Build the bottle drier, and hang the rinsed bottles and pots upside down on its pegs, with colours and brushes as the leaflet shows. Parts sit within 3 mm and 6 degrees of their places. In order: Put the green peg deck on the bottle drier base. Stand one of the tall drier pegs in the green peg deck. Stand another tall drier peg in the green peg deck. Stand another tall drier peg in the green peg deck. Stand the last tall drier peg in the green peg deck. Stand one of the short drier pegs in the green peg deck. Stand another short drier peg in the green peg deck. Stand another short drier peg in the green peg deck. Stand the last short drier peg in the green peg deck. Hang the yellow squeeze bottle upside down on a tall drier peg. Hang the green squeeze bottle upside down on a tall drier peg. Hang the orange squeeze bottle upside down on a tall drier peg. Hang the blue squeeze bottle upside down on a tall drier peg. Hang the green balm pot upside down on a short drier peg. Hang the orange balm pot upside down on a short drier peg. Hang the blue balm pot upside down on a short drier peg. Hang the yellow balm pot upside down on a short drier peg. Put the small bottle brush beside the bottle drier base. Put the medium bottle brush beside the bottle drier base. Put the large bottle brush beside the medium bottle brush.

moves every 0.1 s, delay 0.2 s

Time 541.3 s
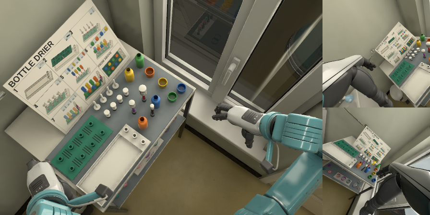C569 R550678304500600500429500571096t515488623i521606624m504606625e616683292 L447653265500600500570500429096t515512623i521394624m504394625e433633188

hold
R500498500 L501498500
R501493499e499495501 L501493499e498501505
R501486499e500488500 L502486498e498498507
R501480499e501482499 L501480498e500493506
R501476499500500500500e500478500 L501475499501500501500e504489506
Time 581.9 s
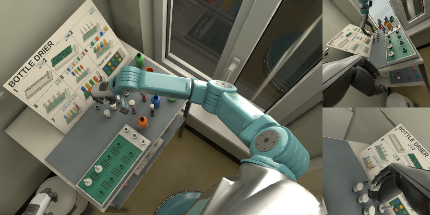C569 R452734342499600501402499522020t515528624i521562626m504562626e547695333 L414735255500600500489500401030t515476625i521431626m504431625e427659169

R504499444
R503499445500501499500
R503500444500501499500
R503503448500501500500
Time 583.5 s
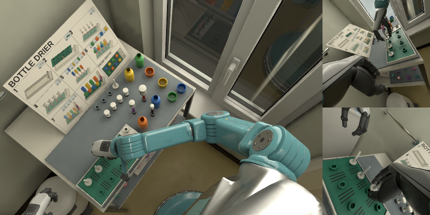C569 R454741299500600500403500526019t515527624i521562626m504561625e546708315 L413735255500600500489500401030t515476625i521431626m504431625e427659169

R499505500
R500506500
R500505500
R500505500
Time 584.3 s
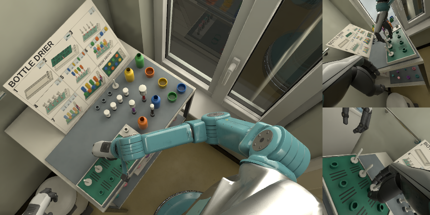C569 R454744299500600500403500526019t515527624i521562626m504561625e547709315 L413735255500600500489500401030t515476625i521431626m504431625e427659169

hold
hold
R500503500t499506499m501499500
R500505500499500500500
R500506500
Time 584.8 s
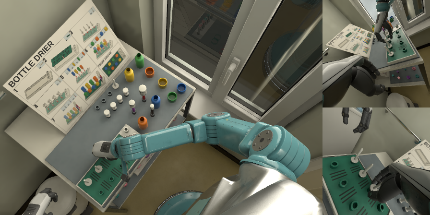C569 R454745299500600500403500526020t515527624i521562626m504561625e547709315 L413735255500600500489500401030t515476625i521431626m504431625e427659169

R500504500499500501500
R500503500
R500501500499500500500
hold
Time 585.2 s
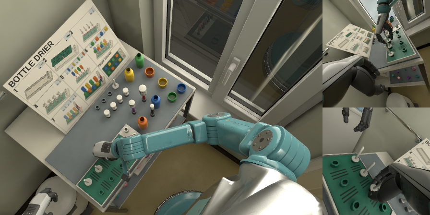C569 R454746299499600499403499526020t514527625i521562626m504562625e547709314 L413735255500600500489500401030t515476625i521431626m504431625e427659169

hold
R500501500500501500500t501504499i500497499
Rt500501500i500499500m500499500
R500501500500501500500t500499500i500501500m500501500
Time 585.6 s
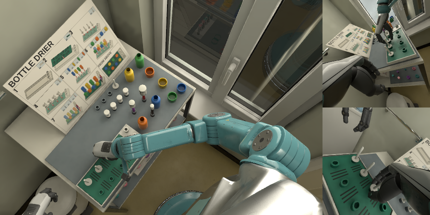C569 R454746299499600498403500526020t514527625i521562626m505562625e547709314 L413735255500600500489500401030t515476625i521431626m504431625e427659169

Rt500499500i500502500m500502500
Rt500498500i500502500m500503500
R500498500t500498500i500503500m500503500
R500489500500499500500t500495500i500507500m500506500
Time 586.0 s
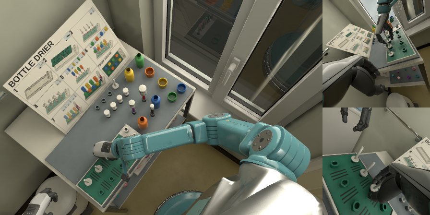C569 R454747299499600498404500527023t514526625i521564626m504563625e547709314 L413735255500600500489500401030t515476625i521431626m504431625e427659169

R500481503t501495500i500508500m500508500
R500478516500499500500t501497500m500506500
R500481531500498500500
R500487544e505484527
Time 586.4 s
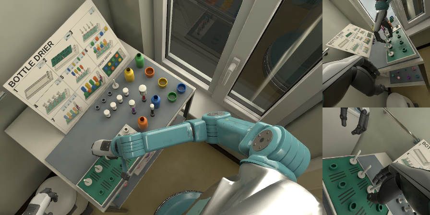C569 R454741301499600498403500526036t515521625i521572626m504571625e547708317 L413735255500600500489500401030t515476625i521431626m504431625e427659169

R501494552501499500500
R501496556501499500500
R501497556
R501497555500499500500
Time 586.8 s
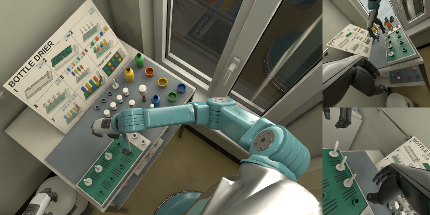C569 R455737322499600499403499524037t515521625i521572626m504572625e550701327 L413735255500600500489500401030t515476625i521431626m504431625e427659169

R501497555500499500500
R501497556501499500500
R501497556501498500500
R501497555
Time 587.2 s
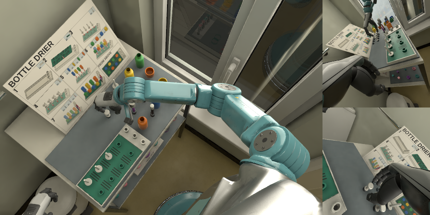C569 R455736342499600499403500523037t515521625i521572626m504572625e551696333 L413735255500600500489500401030t515476625i521431626m504431625e427659169

R501499553500499500500
R501509544
R501520532501499500500
R501530517
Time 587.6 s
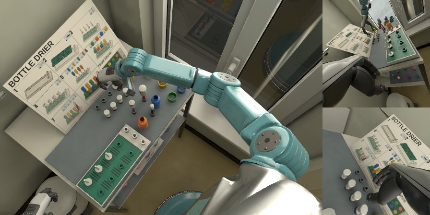C569 R455736367500600499402500520037t515521625i521572626m504572625e547688339 L413735255500600500489500401030t515476625i521431626m504431625e427659169

R500532506
R500527500
R500518499
R500509500
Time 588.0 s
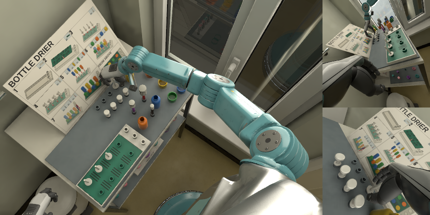C569 R456747371500600500402500520037t515521625i521572626m504572625e543689337 L413735255500600500489500401030t515476625i521431626m504431625e427659169

hold
hold
hold
hold
Rt500507500i500493500m500495500
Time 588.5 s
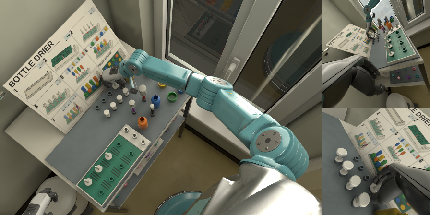C569 R456750371500600500402500520037t515521625i521572626m504572625e542690336 L413735255500600500489500401030t515476625i521431626m504431625e427659169

hold
Rt500507500i500493500m500495500
Rt500506500i500493500m500495500
Rt500505500i500493500m500495500
Rt500500499i500498500m500495500
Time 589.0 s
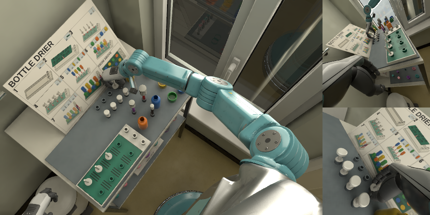C569 R456750371500600500402500520024t515527625i521565626m504567625e542690336 L413735255500600500489500401030t515476625i521431626m504431625e427659169

Ri500499499m500495500
Rt501507498i499494498m500499499
hold
Rt501508499
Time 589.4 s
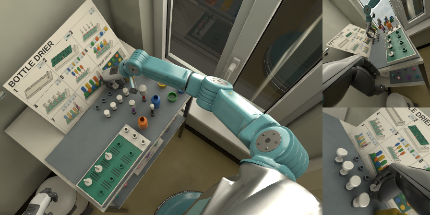C569 R456750371500600500402500520021t515527624i521563626m504562626e542690336 L413735255500600500489500401030t515476625i521431626m504431625e427659169

R500496500
R500489500
R500477500i500494499
R500465499
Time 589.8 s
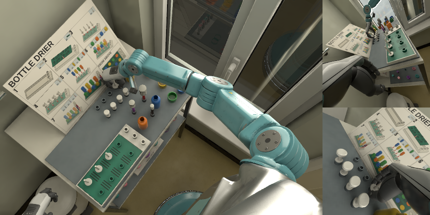C569 R456749371500600500402500520020t515528625i521563626m504564625e542690336 L413735255500600500489500401030t515476625i521431626m504431625e427659169

R501464490
R503474475500501500500
R505486461
R506494452500502500500
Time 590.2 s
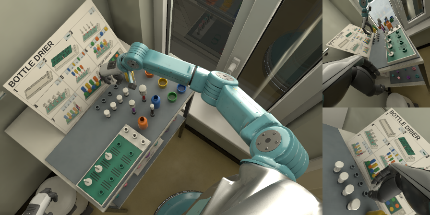C569 R456736368499600500402499520020t515528625i521563626m504564625e546688339 L413735255500600500489500401030t515476625i521431626m504431625e427659169

R506499447
R506500446499501500500
R506499446499501499500
R506499446
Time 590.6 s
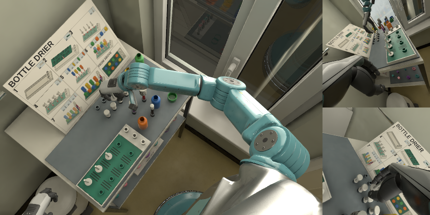C569 R459734345499600501403499522020t515528625i521563626m504564625e554694336 L413735255501600500489500401030t515476625i521431626m504431625e427659169

R506500446500501500500
R506500447500502500500
R506504450e498513484
R505511458499501500500
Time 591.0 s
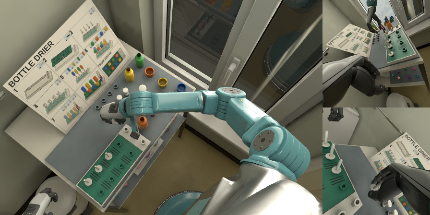C569 R461734325499600501403499524020t515528625i521563626m504564625e555699331 L413735255500600500489500401030t515476625i521431626m504431625e427659169

R503517472
R501519487
R500515497
Rt500506499
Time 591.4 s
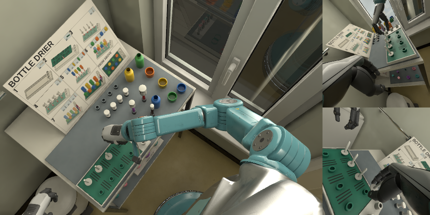C569 R463739310499600500403499526020t515528625i521563626m504564625e556705324 L413735255500600500489500401030t515476625i521431626m504431625e427659169

hold
hold
hold
hold
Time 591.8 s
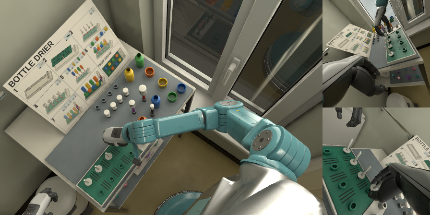C569 R463741310499600500403499525020t514528625i521562626m504564625e556705323 L413735255500600500489500401030t515476625i521431626m504431625e427659169

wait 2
R500502500
R500504499
R500505499
R500505499500501500500
R500506500
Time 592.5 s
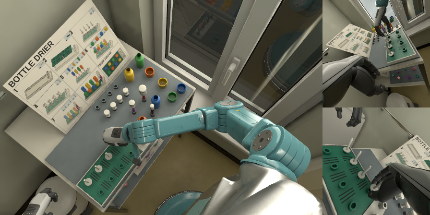C569 R463742310499600500403499525020t514528625i521562626m504564625e556706323 L413735255500600500489500401030t515476625i521431626m504431625e427659169

R500506500
hold
hold
hold
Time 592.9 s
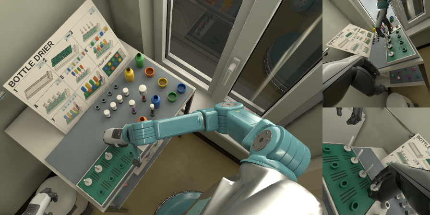C569 R463744310499600500404499526020t514528625i521562626m504564625e556706322 L413735255500600500489500401030t515476625i521431626m504431625e427659169

R500500500
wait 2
R500502500499500500500
R500505501498500501500
R500506501497500501500
R500504501
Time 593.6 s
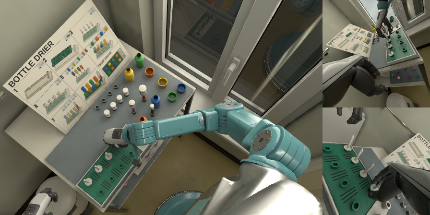C569 R463745310499600499404500526020t514528625i521562626m504564625e556706322 L413735255500600500489500401030t515476625i521431626m504431625e427659169

R500502500499500501500
hold
hold
Rt501505499i500496499
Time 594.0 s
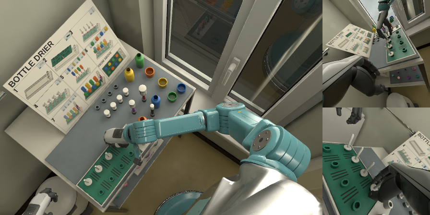C569 R463746310498600497404499526020t514528625i521562626m504564625e558706322 L413735255500600500489500401030t515476625i521431626m504431625e427659169

R500500500500501500500t500502500i500499500
Rt500499500i500501500m500501500
Rt500499500i500501500m500502500
Rt500498500i500502500m500503500
R500499500t500497500i500503500m500503500
R500493500t500495499i500507499m500506500
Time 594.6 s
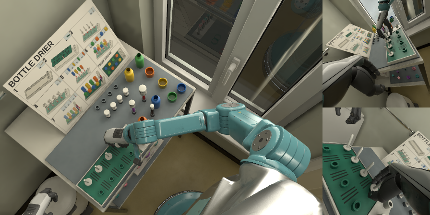C569 R463746310498600497404499527023t514526625i522564627m504565625e558706322 L413735255500600500489500401030t515476625i521431626m504431625e427659169

R499485502500499500500t501494499i500509499m500507500
R496478509t501497500i500507499m500504500
R492476519501500499500i500503500m500502500
R487481531
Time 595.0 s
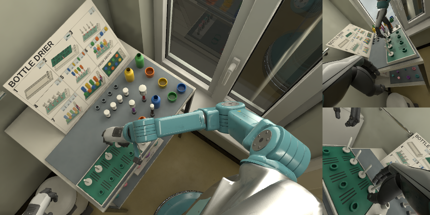C569 R462742310498600497404499527035t514521624i522571626m504572625e557706323 L413735255500600500489500401030t515476625i521431626m504431625e427659169

R483487541501500499500
R482491545501500499500
R482493544501501500500
R484499539502501500500
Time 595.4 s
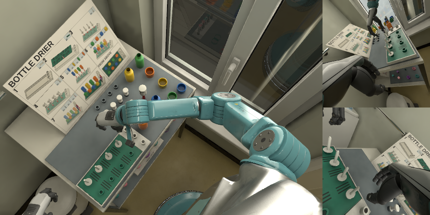C569 R457735324499600498404500526037t515521625i522573626m504572625e552701328 L413735255500600500489500401030t515476625i521431626m504431625e427659169

R487507531
R492516518
R497522506501500500500
R500520500
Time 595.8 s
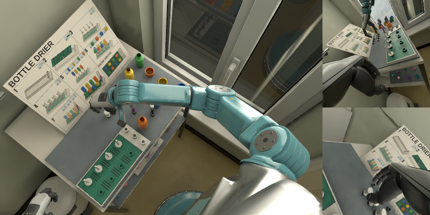C569 R450737340500600499404500527037t515521625i522573626m504572625e546696332 L413735255500600500489500401030t515476625i521431626m504431625e427659169

R500514500
R500507500
hold
hold
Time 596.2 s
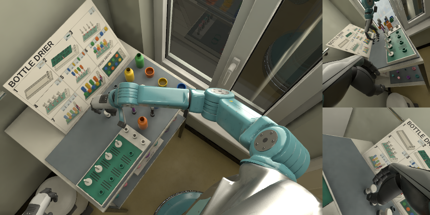C569 R450743340500600500404500527037t515521625i522573626m504572625e546698330 L413735255500600500489500401030t515476625i521431626m504431625e427659169

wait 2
Rt501507499i499493499m500495500
hold
Rt500506500i500494500m500495500
Rt500504500i500496500m500495500
Rt500503500i500496500m500495500
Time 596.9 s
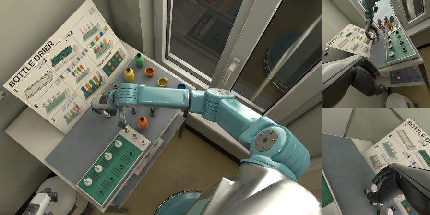C569 R450743340500600500404500527028t515526624i521568625m504569625e546698330 L413735255500600500489500401030t515476625i521431626m504431625e427659169

Rt500504500i500495500m500495500
Rt500504500i500495500m500495500
Rt500499500i501500500m500495500
Ri500501500m500495500
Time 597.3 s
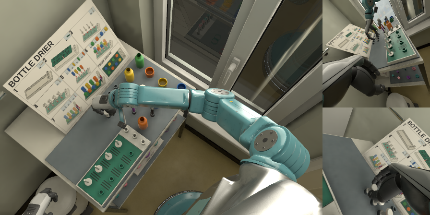C569 R450743340500600500404500527018t515530624i521563626m504563625e546698330 L413735255500600500489500401030t515476625i521431626m504431625e427659169

Rt500505499i500497499m500500499
R500496500t500507498i499496499
R500489500
R500476500t500505499m500499500
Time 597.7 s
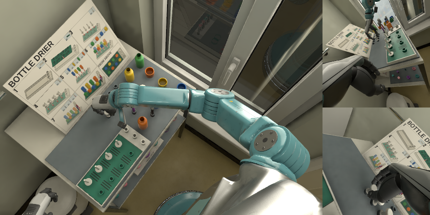C569 R450743340500600500404500527017t515529625i521562625m504561625e546698330 L413735255500600500489500401030t515476625i521431626m504431625e427659169

R500463500
R500457495500498500500
R500460486e494488510
R500471472500497499500e493494503
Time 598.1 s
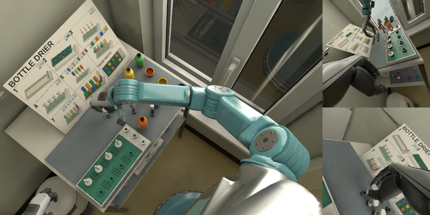C569 R450734340500600500404500527016t515530624i521562625m504561625e546696332 L413735255500600500489500401030t515476625i521431626m504431625e427659169

R500484458500497499500
R499492448500497500500
R500495445500497500500
R500495444499497500500
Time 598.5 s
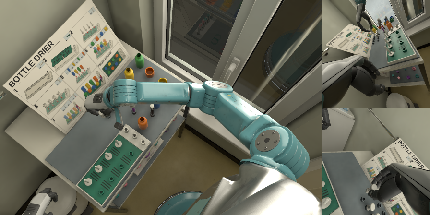C569 R450721329500600501403500523016t515530624i521562625m504561626e543693333 L413735255500600500489500401030t515476625i521431626m504431625e427659169

R500496444499497500500
R499496444
R499495445500497499500
R500495445500497499500
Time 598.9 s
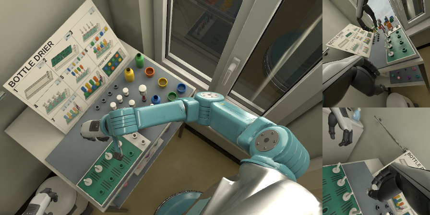C569 R450719306500600500402499519016t515530624i521562625m504561626e537698326 L413735255500600500489500401030t515476625i521431626m504431625e427659169

R500495445500497500500
R500499448500497500500
R500505454500497500500e486504477
R500519466500497500500e496506484
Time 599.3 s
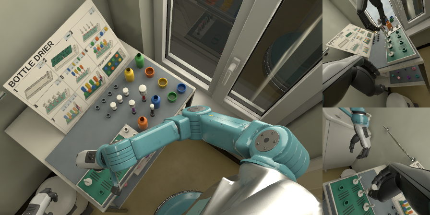C569 R450717283500600500401500516016t515530624i521562625m504561626e529701315 L413735255500600500489500401030t515476625i521431626m504431625e427659169

R499536482499497500500
R500540493499498500500
R501532499
R500519500
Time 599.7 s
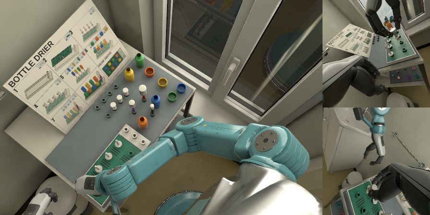C569 R450727268500600500401500511016t515530624i521562625m504561626e529705307 L413735255500600500489500401030t515476625i521431626m504431625e427659169

R500508501
hold
hold
R500500500
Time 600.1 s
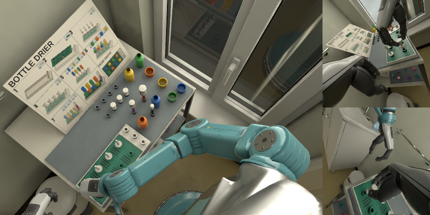C569 R450734267500600500401500511016t515530624i521562625m504561626e531706307 L413735255500600500489500401030t515476625i521431626m504431625e427659169

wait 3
R500502500
R499504499
R499505499
R500505500
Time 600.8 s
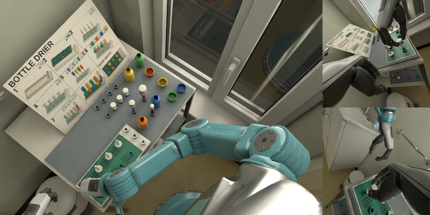C569 R450735268500600500401500511016t515530624i521562625m504561626e531706307 L413735255500600500489500401030t515476625i521431626m504431625e427659169

R500505500
R500506500
hold
hold
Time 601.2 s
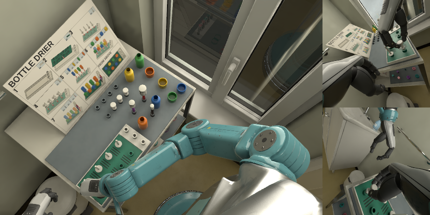C569 R450737267500600500401500511016t515530624i521562625m504561626e531707307 L413735255500600500489500401030t515476625i521431626m504431625e427659169

hold
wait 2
R500502500500500501500
R501504501
R501505500500500502500
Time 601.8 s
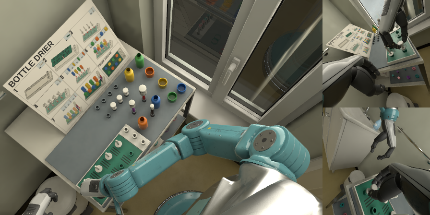C569 R450738267500600500401500511016t515530624i521562625m504561626e532707306 L413735255500600500489500401030t515476625i521431626m504431625e427659169

R501504500
hold
R500501500
hold
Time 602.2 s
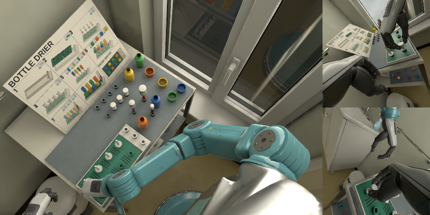C569 R450739267498600500401498511016t515530624i521562625m504561626e533707307 L413735255500600500489500401030t515476625i521431626m504431625e427659169

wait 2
Rt500502500i500498500
R500500500500501500500t500499500i500499500m500499500
Ri500501500m500501500
Rt500499500i500502500m500502500
